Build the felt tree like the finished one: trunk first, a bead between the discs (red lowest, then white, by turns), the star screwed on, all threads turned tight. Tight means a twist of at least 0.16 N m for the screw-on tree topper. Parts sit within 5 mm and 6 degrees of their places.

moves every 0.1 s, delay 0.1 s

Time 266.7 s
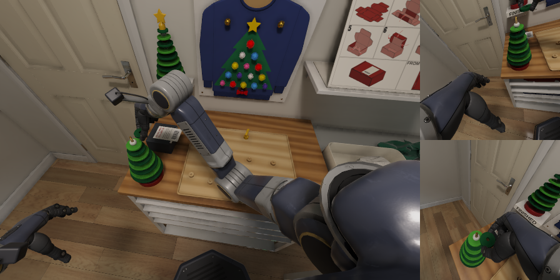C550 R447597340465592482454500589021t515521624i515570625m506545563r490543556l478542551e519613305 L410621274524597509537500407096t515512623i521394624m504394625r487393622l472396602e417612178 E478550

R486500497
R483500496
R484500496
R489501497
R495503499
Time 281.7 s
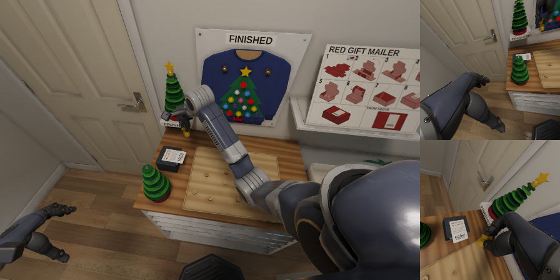C550 R475626373500600500448500585005t515536624i523555626m506556625r490542556l478542550e533620304 L410620274524597509537500407096t515512623i521394624m504394625r487393622l472396602e415612178 E478550

R501493499t501517494r500501500e500491499 L501493499e503491500
hold
hold
hold
hold
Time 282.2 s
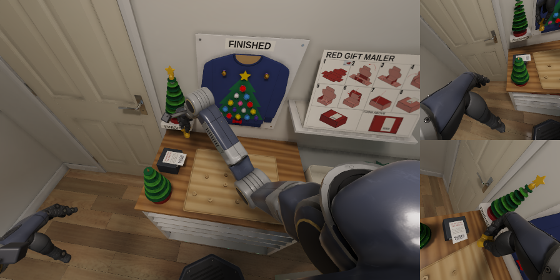C550 R475628373500600500448500585005t515536624i523555626m506556625r490543556l478542550e533619303 L410621274524597509537500407096t515512623i521394624m504394625r487393622l472396602e417612178 E478550

hold
R502499499 B498500505
B492500518
B483499536
B476499550
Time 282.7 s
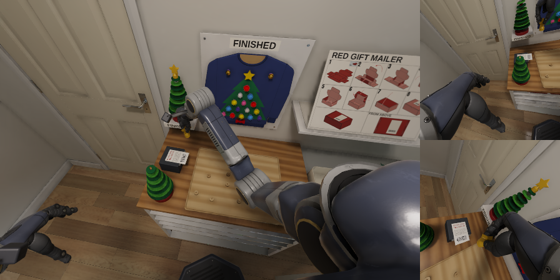C550 R475628372500600500448500585005t515536624i523555626m506556625r490543556l478542550e535619302 L410621273524597509537499407096t515512623i521394624m504394625r487393622l472396602e416612178 E478550

B472499559
B471499560
B474499553
B481499540
B490499524
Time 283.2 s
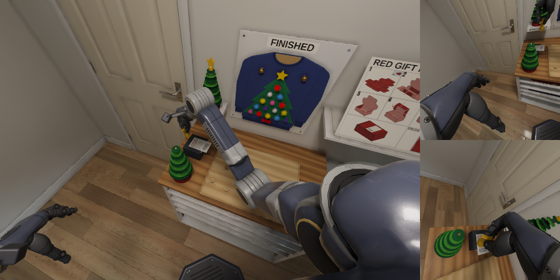C550 R475627374500600501448499585005t515536624i523555626m506556625r490543556l478542550e535619306 L410621274524597510537500407096t515512623i521394624m504394625r487393622l472396602e416612182 E478550

hold
hold
hold
hold
hold
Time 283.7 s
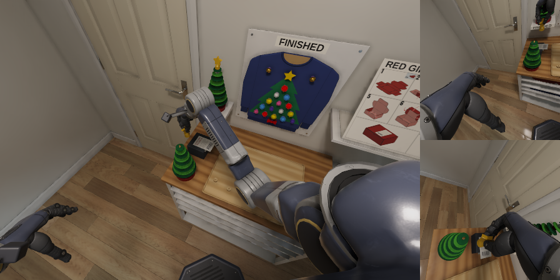C550 R475628373500600500448500585005t515536624i523555626m506556625r490543556l478542550e534619302 L410621274524597509537499407096t515512623i521394624m504394625r487393622l472396602e417612177 E478550

hold
hold
hold
hold
R500510500
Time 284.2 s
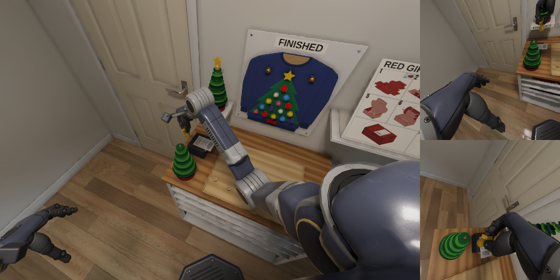C550 R475628373500600500448500585005t515536624i523555626m506556625r490543556l478542550e533619303 L410621274524597509537500407096t515512623i521394624m504394625r487393622l472396602e417612178 E478550

R500519499
R499521499
R500517500
R500510500
R501503500
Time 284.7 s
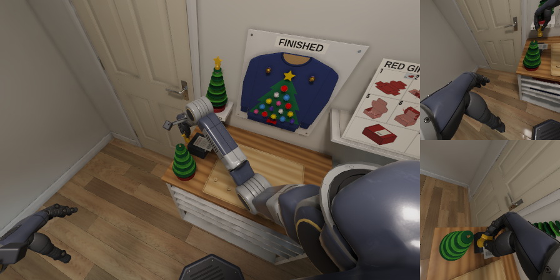C550 R474637373500600500448500585005t515536624i523555626m506556625r490543556l478542550e534621300 L410621274524597509537500407096t515512623i521394624m504394625r487393622l472396602e417612178 E478550

hold
hold
hold
hold
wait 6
R493499495
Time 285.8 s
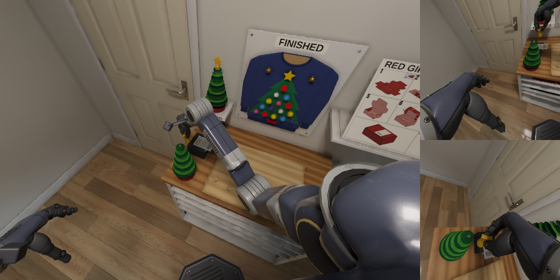C550 R474637373500600500448500585005t515536624i523555626m506556625r490543556l478542550e535622299 L410621274524597509537500407096t515512623i521394624m504394625r487393622l472396602e417612178 E478550

R485499492
R482499490
R483499491
R489501494t502517494i499491497m500491495
R497504497
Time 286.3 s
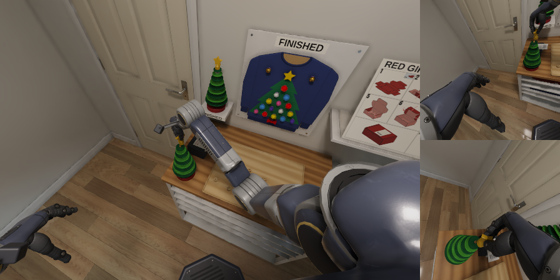C550 R467637370500600500448500585005t515536624i523555626m506556625r490543556l478542550e532621300 L410621274524597509537500407096t515512623i521394624m504394625r487393622l472396602e417612178 E478550

R500506498
R501506499
R502504499
hold
hold
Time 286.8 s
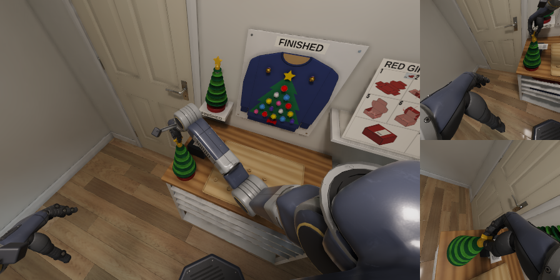C550 R466640369500600500448500585005t515536624i524555626m507556625r490543556l478542550e532622299 L410621274524597509537500407096t515512623i521394624m504394625r487393622l472396602e417612178 E478550

hold
R501502499t502522492i497489496m499489495
R501505499500502500500t503523491i497488495m499489494
R501504499500515500500
R501503500499529500500
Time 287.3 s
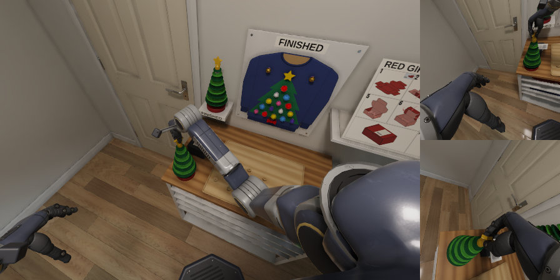C550 R466641370500600500451500587004t515535624i524554626m507556625r490543556l478542550e531622298 L410621274524597509537500407096t515512623i521394624m504394625r487393622l472396602e417612178 E478550

R501503500499536500500
R502502500500537500500i497491496
R502502500500537500500
R502502500500537500500
R503502499500537499500
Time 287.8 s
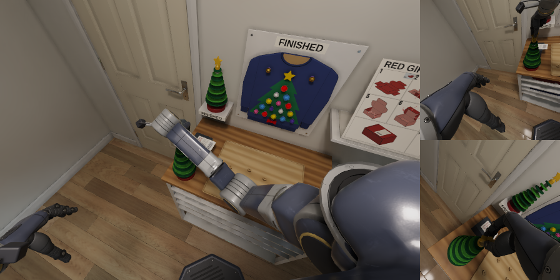C550 R466641370499600500515500599004t514536624i523554625m507556625r490543556l478542550e523619299 L410621274524597509537500407096t515512623i521394624m504394625r487393622l472396602e417612179 E478550

R503502499500537499500
R503502499500537500500t506523491i498490496m498488494
R503502499500535500500
R503502499499522500500
hold
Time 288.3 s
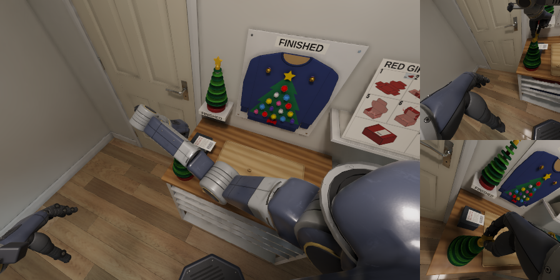C550 R467641370500600500572500569004t515536624i524554625m507556625r490543556l478542550e509609303 L410621274524597509537500407096t515512623i521394624m504394625r487393622l472396602e417612179 E478550

R502502499500502500500
hold
hold
R502500499t504518493i498492497m499491496
R502498499t501506498i499497499m500497499
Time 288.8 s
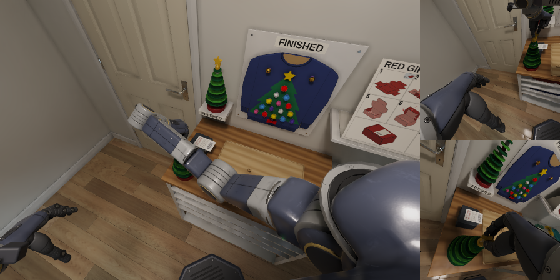C550 R467641370500600500574500567005t515536624i524554625m507556625r490543556l478542550e507607303 L410621274524597509537500407096t515512623i521394624m504394625r487393622l472396602e417612178 E478550

R502495499t500499500i500501500m500501500
R502492499t500498500i500502500m500502500
R501485499500500500500t500497500i500503500m500503500 L502499498
R499481499500496500500t500496500i500504500m500504500
R500487499500478500500t500493500i500510500m500507500r500498504l501498504
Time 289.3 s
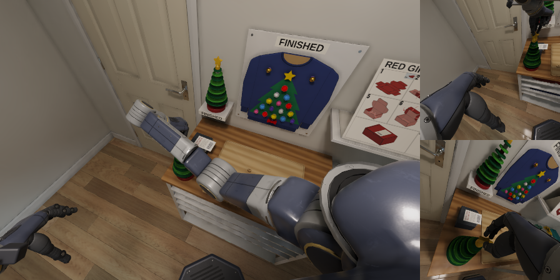C550 R466637369500600500574500568011t515532624i524557626m507559625r490543556l478542550e506606303 L410621274524597509537500407096t515512623i521394624m504394625r487393622l472396602e417612178 E478550

R501497499500459500500t500495500r500499504l500499503e532525496
R502501499500451500500r500498507l501498506
R502500499500449500500l500499503
R502499499500448500500t501500500r500500503l500500502
R501499499500448501500r500500502l500500502
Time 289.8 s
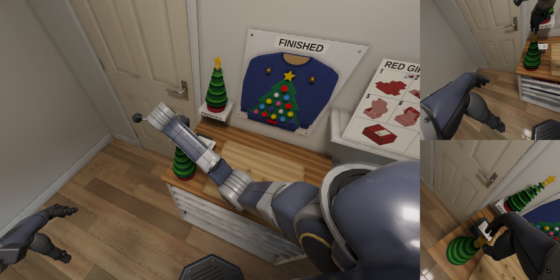C550 R466635369500600500502500600024t515527624i524566626m507566625r490540563l478539556e521617301 L410621274524597509537500407096t515512623i521394624m504394625r487393622l472396602e417612178 E478550

R501500500500449501500r500500502
R502500500500449500500
R502500500500449500500r500500502l501500502
R501500500499449501500
R502500500499449501500
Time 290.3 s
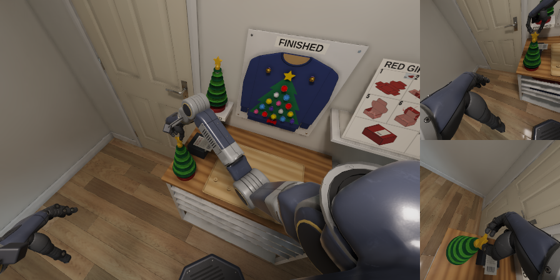C550 R466635369501600500418500557024t515527624i524567626m507566625r490541566l478539559e533619303 L410621274524597509537500407096t515512623i521394624m504394625r487393622l472396602e417612178 E478550

R502499500500448501500
R501499500500448500500
R501499499499450500500
R501498499499456501500
R501498499500462501500
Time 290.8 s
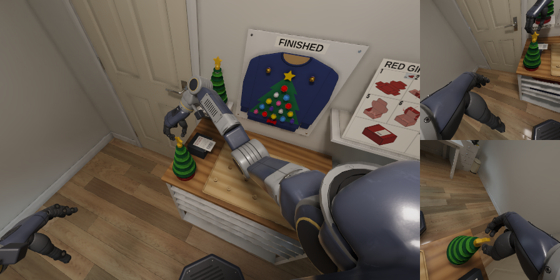C550 R466635369500600499406500466024t515527624i524567626m507566625r490541566l479539560e531604318 L410621274524597509537500407096t515512623i521394624m504394625r487393622l472396602e417612178 E478550

R501499498501468500500
R501499498501481500500
R502500499500493500500
hold
hold
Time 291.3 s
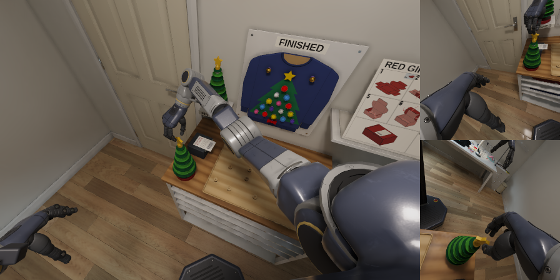C550 R466635369500600500426500433024t515527624i524567626m507566625r490541566l479539560e523588326 L410621274524597509537500407096t515512623i521394624m504394625r487393622l472396602e418612178 E478550

R502507499t500504500i500495500m499496500
R502514499t500505500i500494500m499495500
R501514498t500505500i500494500m500495500
R501509499t500504500i500494500m500495500
R501505499t500504500i500494500m500495500
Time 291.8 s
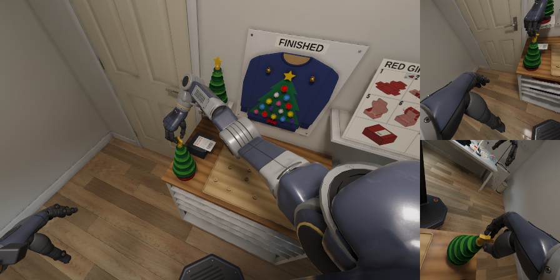C550 R466640369500600499426500433013t515532624i524560626m506560625r490541566l479539560e522588325 L410621274524597509537500407096t515512623i521394624m504394625r487393622l472396602e417612178 E478550

Rt500504500i500494500m500499500
Rt500504500i500493500
Rt500501500i499497499m500498499
Rt500508497i498494497m500494498r500500499l500500499
Rt501517494i497490495m499490496r500500497l500500497
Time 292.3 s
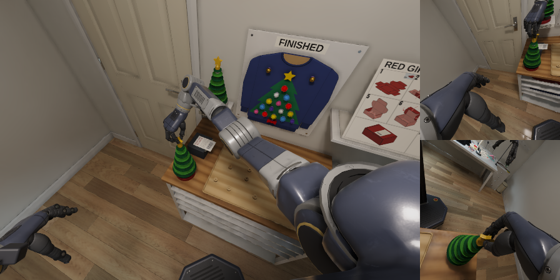C550 R466641369500600500426500433008t515535625i524556627m506559625r490541566l479539560e522588325 L410621274524597509537500407096t515512623i521394624m504394625r487393622l472396602e417612178 E478550

R502501499t502522491i497487494m499488495l501500497
R502503499500502500500r500500497
R502503500500513500500r500500497l501501498
R502503500500525500500l500500498
R502502499500531500500r500500497l500500498
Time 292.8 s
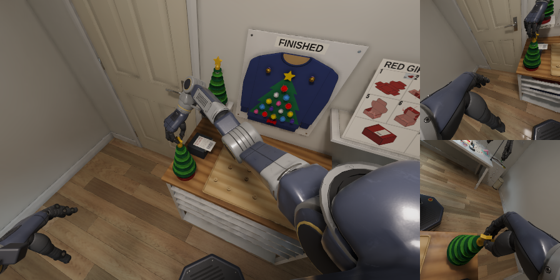C550 R466641370500600500418500443004t515537624i524555625m506557625r490541562l479540556e524592324 L410621274524597509537500407096t515512623i521394624m504394625r487393622l472396602e417612178 E478550

R502503499500538500500r500500497l500500498
R502503499500547500500
R502503499500551500500t504521491r500501497l500501498
R501503499500552500500
R501503499499552500500
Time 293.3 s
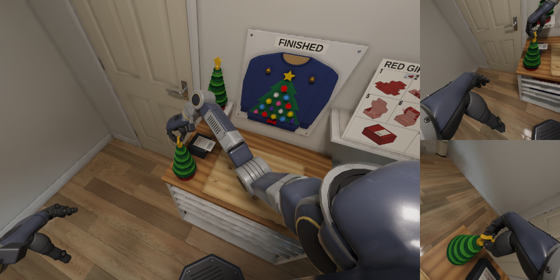C550 R466641370500600500402500521005t515536624i524555625m506557625r490541558l478540553e534614310 L410621274524597509537500407096t515512623i521394624m504394625r487393622l472396602e417612178 E478550

R501503498499552500500t504522492r500501498l500501499
R500503498500552500500
R500502498500552500500
R500502498500552500500e482499496
R500503498500553500500
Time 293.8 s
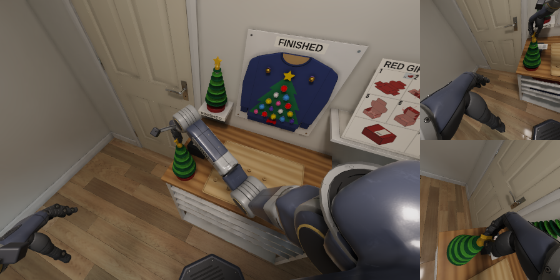C550 R466641370500600500463500593005t514536624i524554625m506557625r490542556l478542551e530622298 L409621274524597509537500407096t515512623i521394624m504394625r487393622l472396602e417612178 E478550

R499503498500553500500
R499502499500552500500
R499502499500552500500
R499502499500552500500
R499502499500537499500
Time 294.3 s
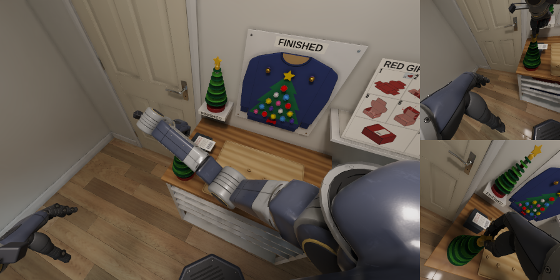C550 R466641370499600500557500582005t514536624i524554625m506557625r490542556l478542551e514614302 L409621274524597509537500407096t515512623i521394624m504394625r487393622l472396602e416612179 E478550

R500502499500515499500
hold
Rt506522491i497489496r499501500
R500502499
hold
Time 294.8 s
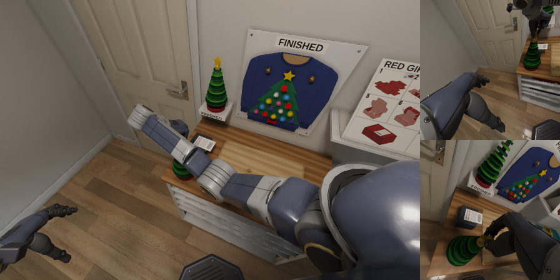C550 R466641370500600500574500567005t514536624i523554625m506557625r490542556l478542551e506607304 L410621274524597510537500407096t515512623i521394624m504394625r487393622l472396602e417612179 E478550

Rt505520493i498489496m500490496
R499501500t502509497i499495498m500496498
R500499500t500499500i500500499m499500500
R500496499t500498500i500502500m499502500
R500493499t500497500i500503500m500503500
